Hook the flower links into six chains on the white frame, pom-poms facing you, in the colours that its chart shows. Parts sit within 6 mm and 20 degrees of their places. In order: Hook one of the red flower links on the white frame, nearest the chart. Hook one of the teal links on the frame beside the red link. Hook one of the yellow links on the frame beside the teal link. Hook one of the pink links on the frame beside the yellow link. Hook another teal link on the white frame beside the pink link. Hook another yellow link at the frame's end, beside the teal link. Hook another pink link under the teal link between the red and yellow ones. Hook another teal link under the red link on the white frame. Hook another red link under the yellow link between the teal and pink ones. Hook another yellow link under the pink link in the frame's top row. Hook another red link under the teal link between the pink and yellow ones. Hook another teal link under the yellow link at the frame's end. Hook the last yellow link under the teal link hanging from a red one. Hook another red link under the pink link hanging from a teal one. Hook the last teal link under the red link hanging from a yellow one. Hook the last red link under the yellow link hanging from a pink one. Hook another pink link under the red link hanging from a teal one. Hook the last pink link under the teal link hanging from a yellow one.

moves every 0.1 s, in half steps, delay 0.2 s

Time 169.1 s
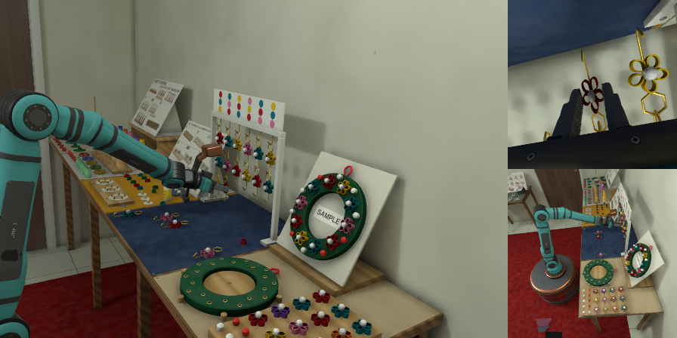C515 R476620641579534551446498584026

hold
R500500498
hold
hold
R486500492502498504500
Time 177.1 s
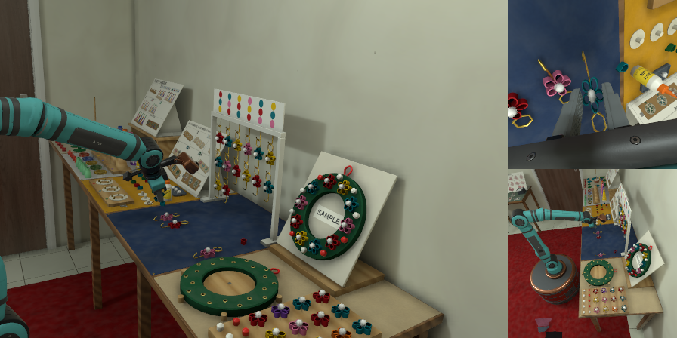C515 R421622615510581557447456572026

R610490504517512459500
R612490504513514456500
R610492504509514456500
R608492507505514456500
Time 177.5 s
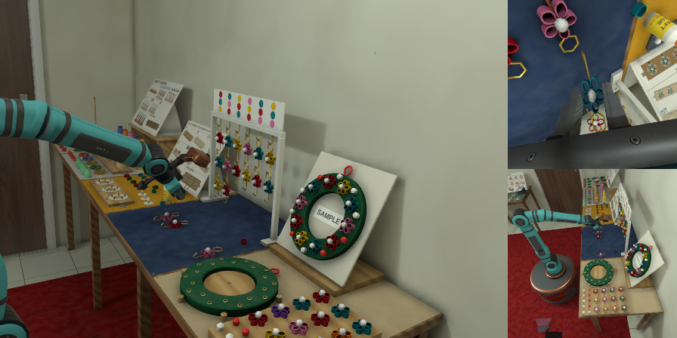C515 R443619616536566566440463571026

R604492509503516456500
R600494511501516456500
R594496511497518456500
R586498513493518458500
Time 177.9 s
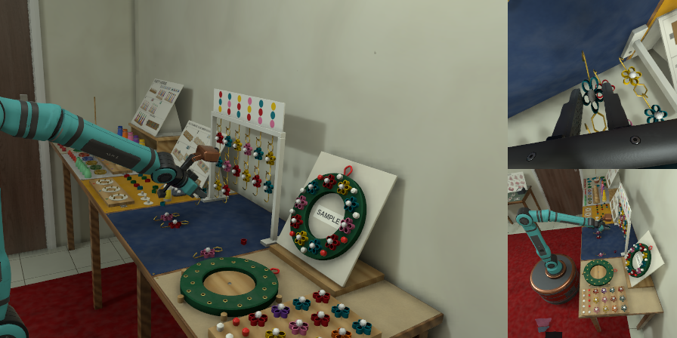C515 R463617618559551563439478576026

R576498514491518462500
R560500516491514470500
R544502515493510480500
R524500509
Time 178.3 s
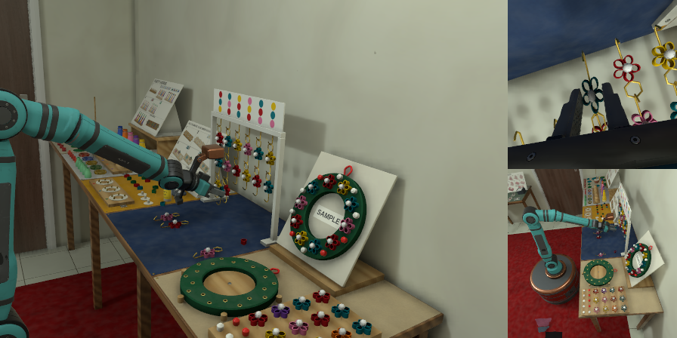C515 R476617621574539554443494582026

hold
R500498498500502498500
R500500498
hold
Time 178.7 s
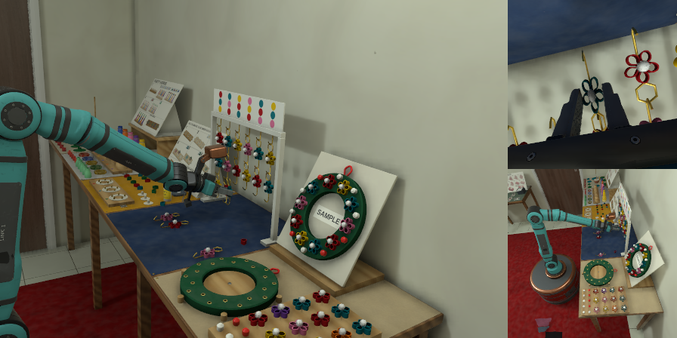C515 R481617623578535551446500584026

R502502500
R510502504
R520504511
R524508515
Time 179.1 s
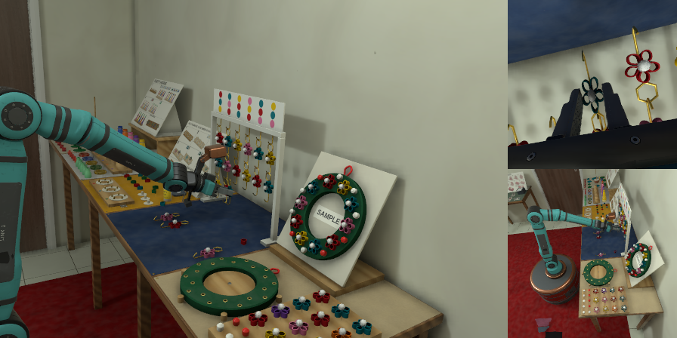C515 R481617623579535550446500584026

R522512513
R514516508
R508520504
R502518502
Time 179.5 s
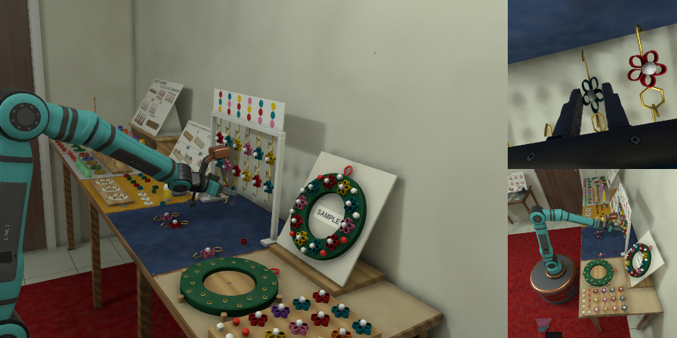C515 R485619626579535550446500584026

R500514500500498500530
hold
hold
hold
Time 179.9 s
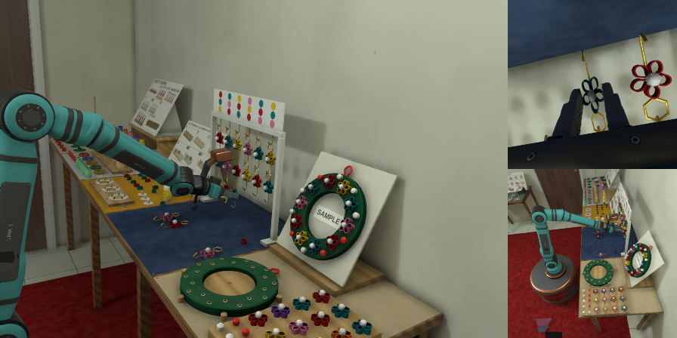C515 R486621626579535551446500584038

hold
hold
R486502490502498504500
R473502481502494510500
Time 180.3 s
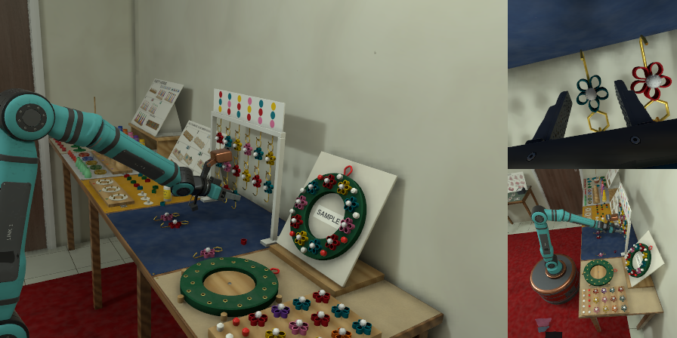C515 R486621626579535551445500584056

R453500468501488522500
R439500462499484532500
R431500458499480538500
R429502458497480540500
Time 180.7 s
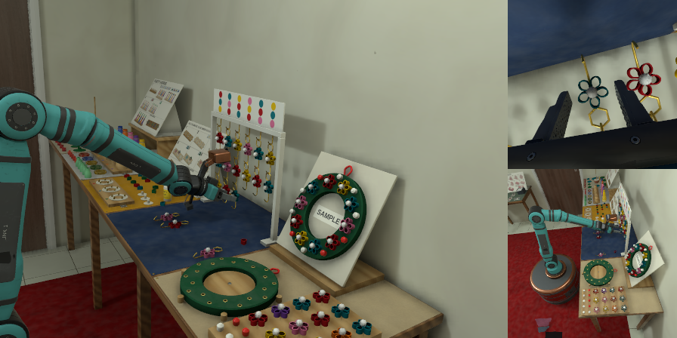C515 R478622622571544556441493580056

R429504458493482542500
R431506454489486544500
R433502456485488544500
R435502458483490541500
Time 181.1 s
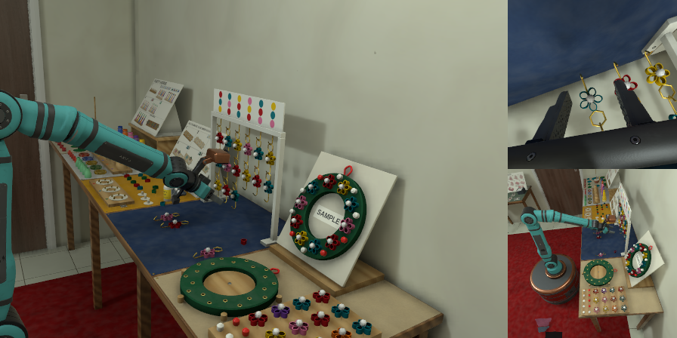C515 R465622614550562561436480574056

R439502462479492539500
R439504464477494539500
R443506466473494539500
R447506468473496537500
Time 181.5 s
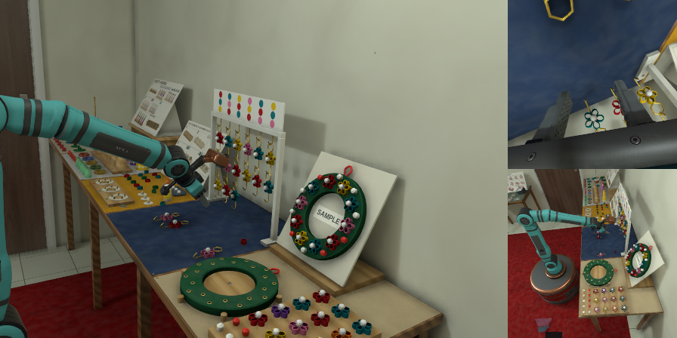C515 R454622607528579554438472573056

R451508470469496535500
R453508472469498533500
R459510475467500533500
R463512477465500531500
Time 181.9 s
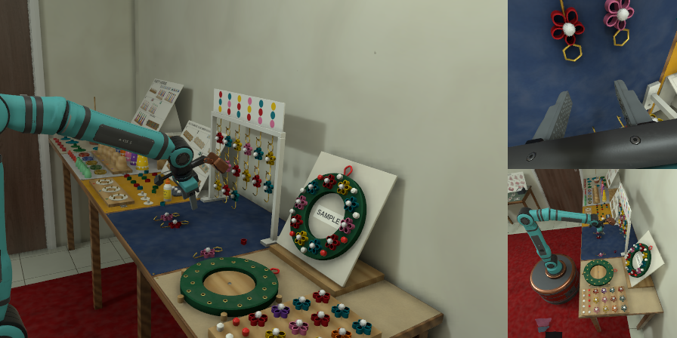C515 R444623601508592538442473577056

R467514479463500529500
R471518481461502529500
R475518483461502527500
R478522485461502525500
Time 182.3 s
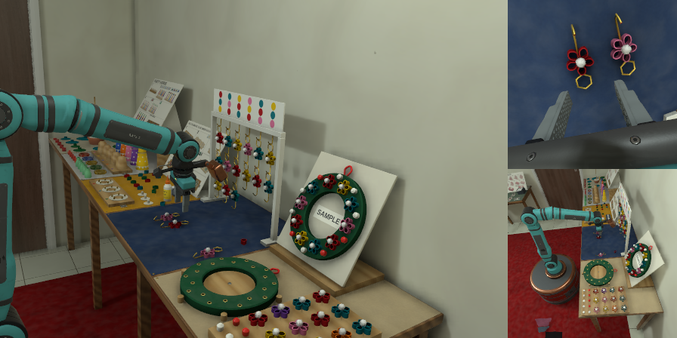C515 R438625597490598516447481583056

R482524489461502523500
R486528492461504521500
R492528494469502517500
R496526496478502511500
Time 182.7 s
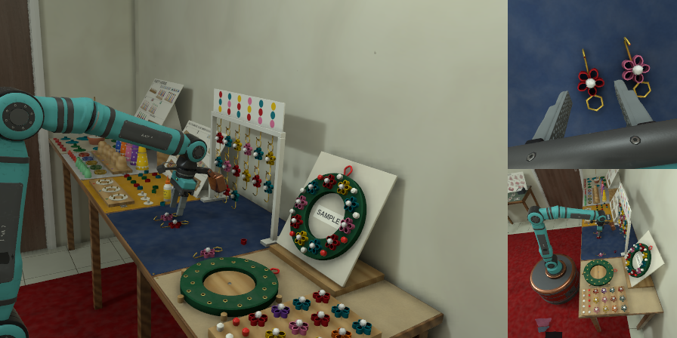C515 R434630594474596490451496587056

R498516498
R498506498496500502500
hold
R500502498
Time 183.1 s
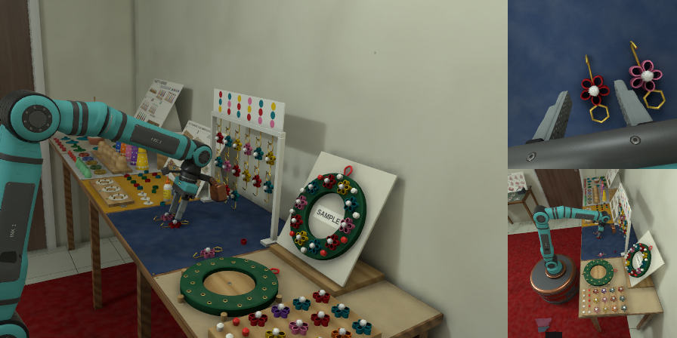C515 R434632594471594483452500588056

hold
hold
hold
R498518500
R498534500
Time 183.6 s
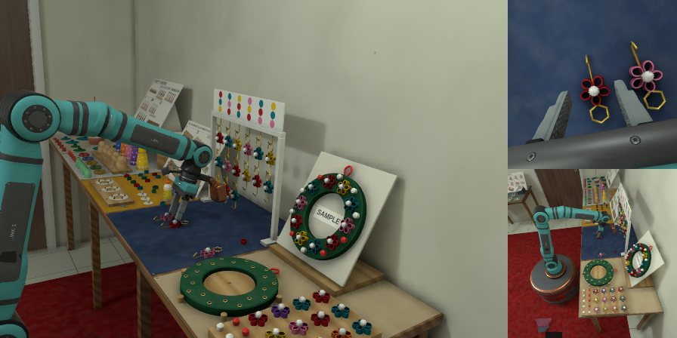C515 R434632594471594483452500587056

R498544500500498502500
R498538498
R500528498
R500516498
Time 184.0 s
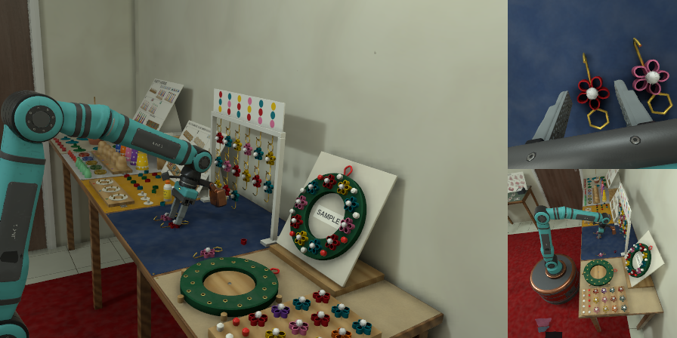C515 R434639594470594483451500587056

R500508498
hold
hold
R498500498500500500466
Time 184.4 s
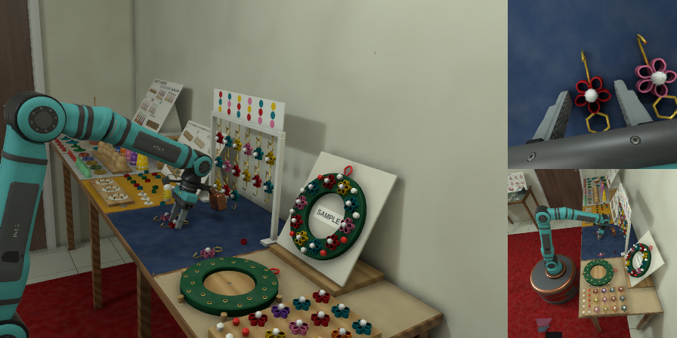C515 R434641594470594483451500587056

hold
hold
hold
hold
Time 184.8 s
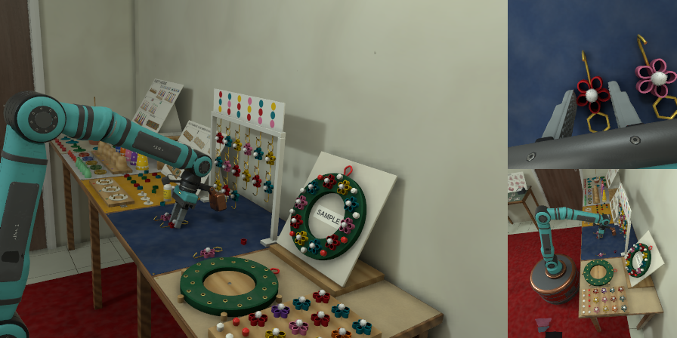C515 R434641594470594483451500587037

hold
hold
hold
hold
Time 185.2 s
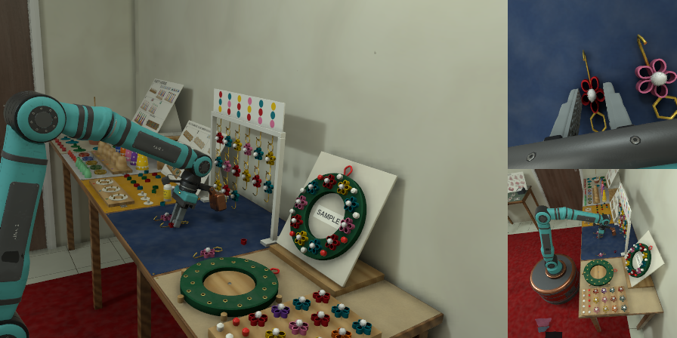C515 R434641594470594483451500587027

hold
R502488498504500496500
R504474500508500492500
R508462500518500487500
R512460500527500481500
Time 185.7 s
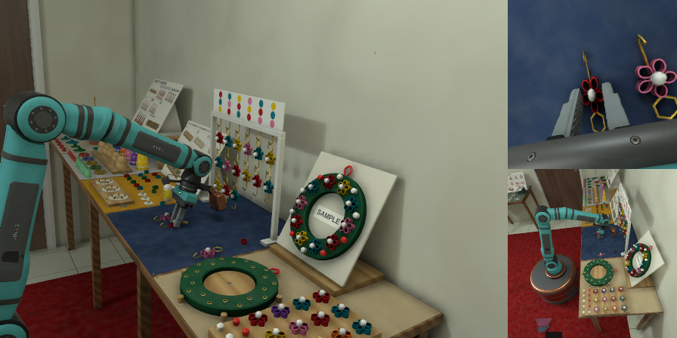C515 R434640594471594484451500587026

R518464501533500477500
R522468503535498473500
R526472503535498471500
R532472503535498471500
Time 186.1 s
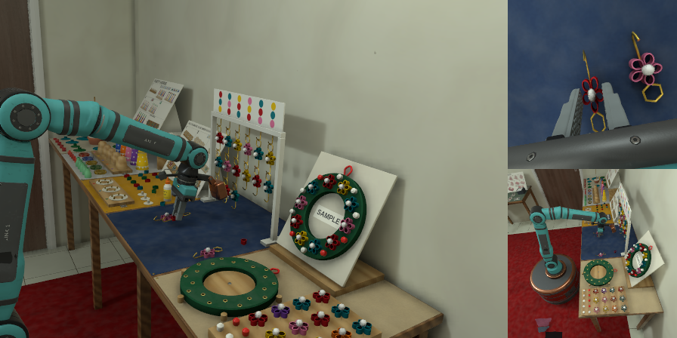C515 R437633595482598500450491586026

R536474503535500469500
R540476505533500469500
R544480505531502467500
R550480506531502465500
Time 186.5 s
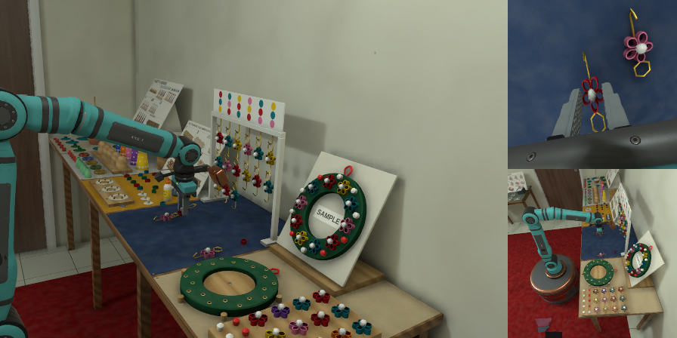C515 R444627596503597525446481582026

R554482506529502465500
R556482506527502463500
R560484508525504463500
R562484508523506461500
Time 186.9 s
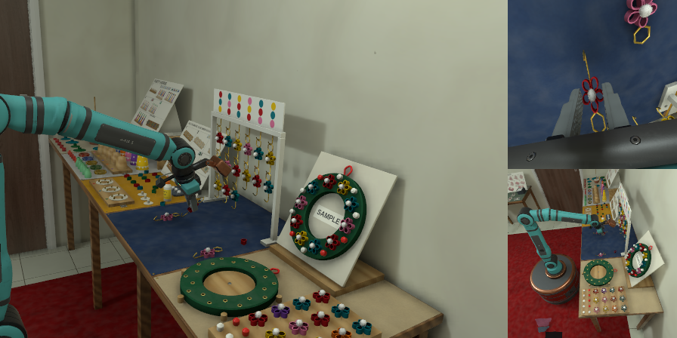C515 R452624597521589540443478579026

R564484510521506461500
R566486510519506459500
R568488512517508459500
R568490512515508458500
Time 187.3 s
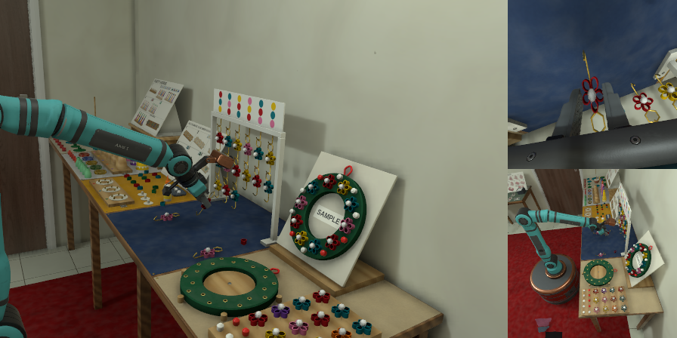C515 R466620600545572552440481577026

R556492512511508466500
R542494509507508474500
R532496509505506478500
R528496511505504480500
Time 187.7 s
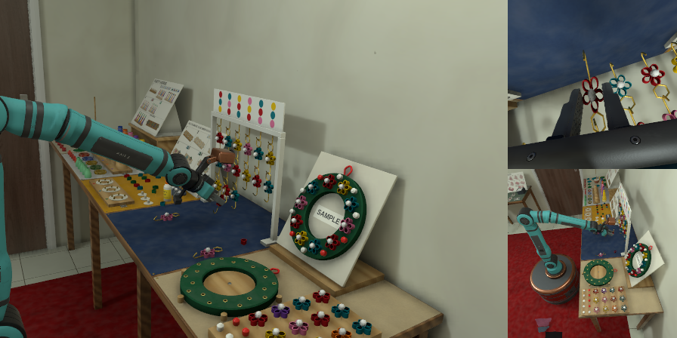C515 R476618602560558555440488579026

R530498507503506482500
R530500507503506482500
R530500509503506480500
R530498513503504480500
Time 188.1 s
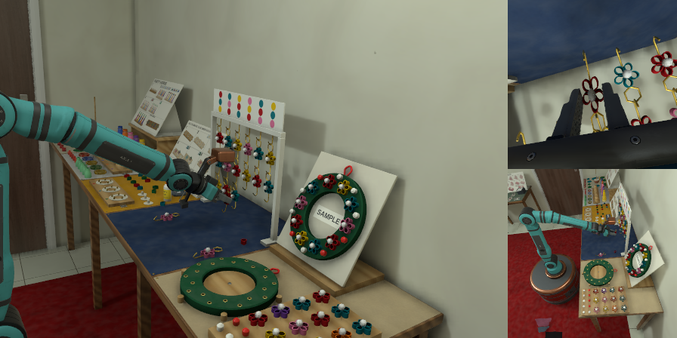C515 R482617604570547553442494581026

R530496513503504480500
R530498515503506482500
R528500513502506486500
R518500509
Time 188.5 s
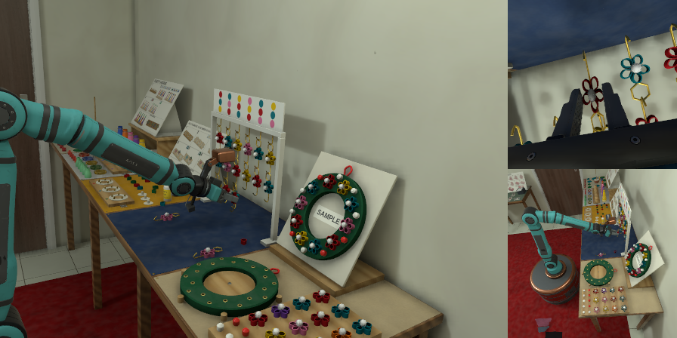C515 R487617606576539552444499583026

hold
R500500498500500498500
R498502498
hold
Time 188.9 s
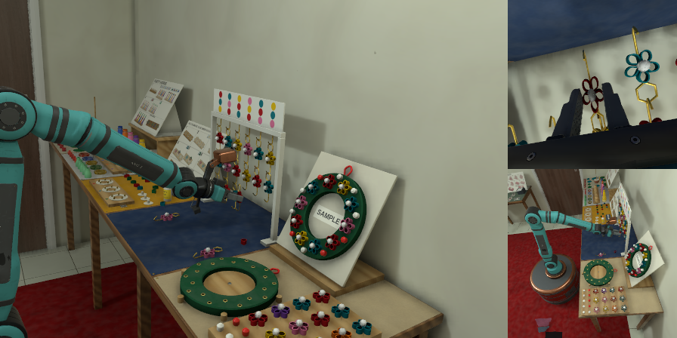C515 R490617608579535551446501584026

R500502500
R510500506
R520502513
R524508515
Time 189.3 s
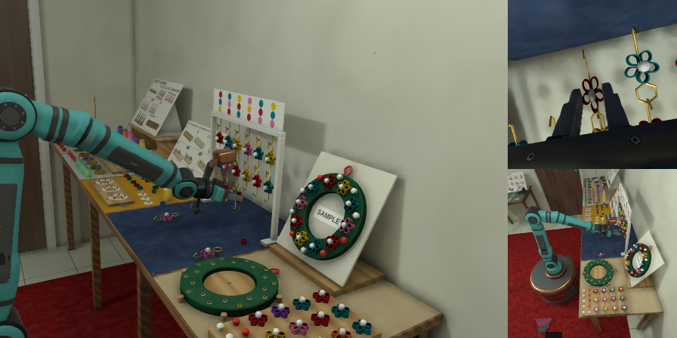C515 R490617608579534551446501584026

R520512513
R512516508
R508520504
R502518502
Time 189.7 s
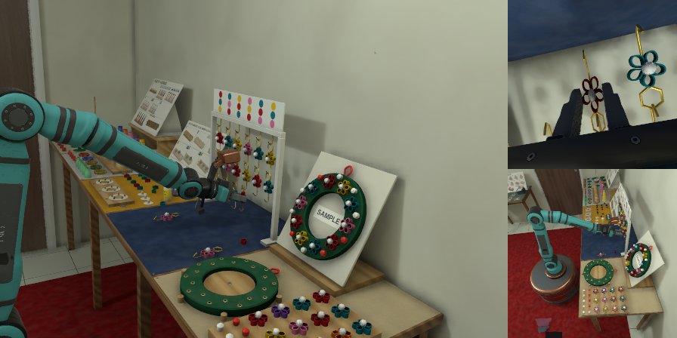C515 R495619611579534551446501584026

R500512500500500500530
R498506498
hold
hold
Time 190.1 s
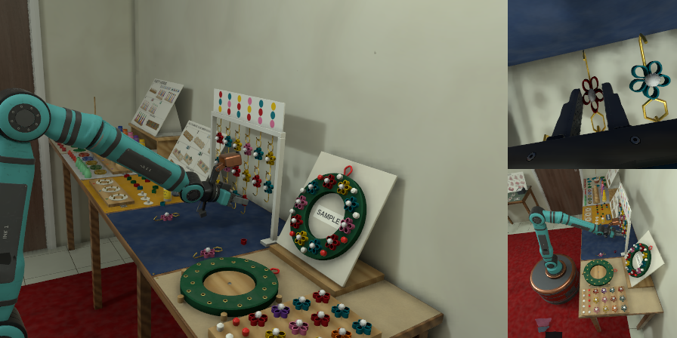C515 R495621612579534551446501584040

hold
hold
R486502492500498504500
R469502483498496510500
R445500474495492522500
